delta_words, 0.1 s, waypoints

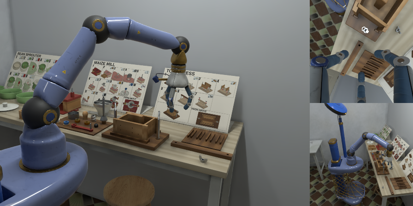R 101 333 1057, 0 100 1, 43 -1 90, 68, tips 0 -42 147, 37 21 146, -37 21 146. Base. Camera 1363, 1 29 96, 100 -4 0

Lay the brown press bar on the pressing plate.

R right 58 down 28 near 22 tipaway 2 cw 1 tipright 1 open 1t500500500i500500500m500500500 B500500500
